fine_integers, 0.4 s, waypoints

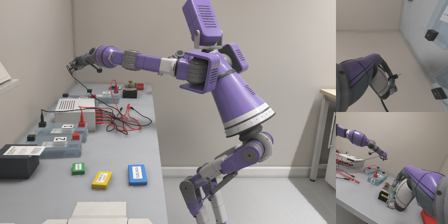R 600 -264 152, 11 55 -83, 66 58 48, 10, tips 17 29 107, 18 65 108, 7 44 74, -10 40 66. L 864 235 196, 64 53 -56, -69 71 -13, 0, tips 18 -35 106, 19 -56 108, 6 -45 63, -10 -43 56. Base. Camera -608 1591 518, 49 -83 -27, -85 -52 4
59998,-26356,15231,-10756,-27003,-8855,985,1744,2929,10673,1762,6457,10770,657,4371,7401,-1033,4018,6581,86365,23535,19625,-8863,19877,3041,0,1823,-3540,10595,1860,-5552,10800,616,-4500,6292,-1006,-4326,5556,0,0,0

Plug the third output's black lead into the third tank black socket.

59993,-26318,15191,-10802,-26965,-8825,971,1693,2877,10652,1755,6533,10762,655,4392,7258,-1031,4018,6590,85562,28412,13721,-6374,19059,3872,88,1821,-4140,10296,1959,-4957,10499,617,-4449,6255,-1002,-4246,5602,-33,17,1
